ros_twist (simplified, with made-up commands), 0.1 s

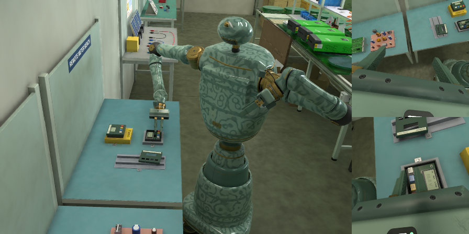R 299 -289 811, 52 50 -69, 70 -71 0, 19. L 408 303 1201, 51 -53 -67, -85 -44 -30, 110. Base. Camera 1420 914 1774, -64 -61 -47, -71 70 5

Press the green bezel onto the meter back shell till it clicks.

right_twist: {linear: {x: 0.059, y: 0.032, z: 0.006}, angular: {x: 0.08, y: -0.02, z: -0.55}}
right_gripper: {position: 0.040}
left_twist: {linear: {x: 0.000, y: 0.000, z: 0.000}, angular: {x: 0.00, y: 0.00, z: 0.00}}
left_gripper: {position: 0.110}
cmd_vel: {linear: {x: 0.000, y: 0.000}, angular: {z: 0.00}}
